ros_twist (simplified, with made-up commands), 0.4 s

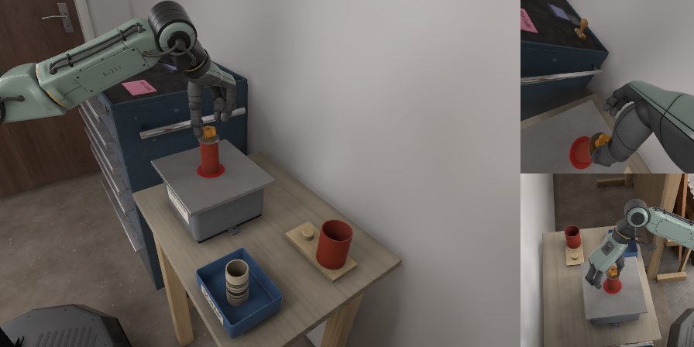R 611 173 250, 0 -1 -100, 62 79 0, 79, tips 15 0 148, 31 99 150, 8 99 150, -14 49 80. Camera 588 -554 593, 17 81 -57, 98 -18 3

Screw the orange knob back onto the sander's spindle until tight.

twist: {linear: {x: 0.022, y: 0.067, z: 0.000}, angular: {x: 0.01, y: -0.01, z: 0.44}}
gripper: {position: 0.066}
thumb: {thumb_x: 0.011, thumb_y: 0.021, thumb_z: 0.001}
index: {index_x: 0.000, index_y: 0.000, index_z: 0.000}
middle: {middle_x: 0.000, middle_y: 0.000, middle_z: 0.000}
ring: {ring_x: 0.000, ring_y: 0.000, ring_z: 0.000}
